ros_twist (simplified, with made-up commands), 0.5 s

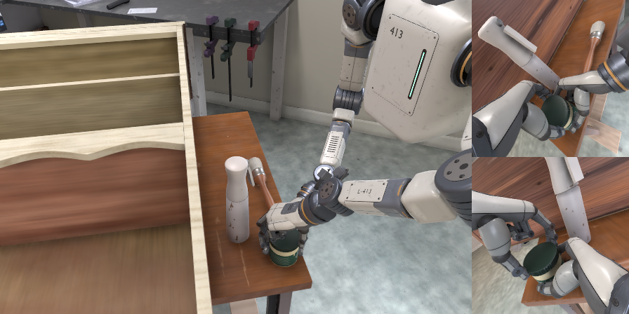R 378 58 30, 42 76 -49, 88 -48 1, 63, tips 16 8 124, 23 89 128, 6 83 126, -10 43 56, -22 42 51. L 380 58 77, 0 1 -100, -64 77 1, 64, tips 18 -6 125, 23 -85 125, 6 -84 125, -10 -42 56, -22 -42 51. Camera 686 524 772, -29 -72 -63, -92 39 -2

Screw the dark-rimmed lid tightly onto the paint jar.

right_twist: {linear: {x: 0.000, y: 0.000, z: 0.000}, angular: {x: 0.00, y: 0.00, z: 0.00}}
right_gripper: {position: 0.049}
right_thumb: {thumb_x: 0.000, thumb_y: 0.000, thumb_z: 0.000}
right_index: {index_x: 0.000, index_y: 0.000, index_z: 0.000}
right_middle: {middle_x: 0.000, middle_y: 0.000, middle_z: 0.000}
right_ring: {ring_x: 0.000, ring_y: 0.000, ring_z: 0.000}
right_little: {little_x: 0.000, little_y: 0.000, little_z: 0.000}
left_twist: {linear: {x: 0.003, y: 0.004, z: 0.000}, angular: {x: -0.01, y: -0.02, z: 0.00}}
left_gripper: {position: 0.049}
left_thumb: {thumb_x: -0.005, thumb_y: 0.000, thumb_z: 0.000}
left_index: {index_x: 0.000, index_y: 0.000, index_z: 0.000}
left_middle: {middle_x: 0.000, middle_y: 0.000, middle_z: 0.000}
left_ring: {ring_x: 0.001, ring_y: -0.003, ring_z: -0.001}
left_little: {little_x: 0.000, little_y: 0.000, little_z: 0.000}
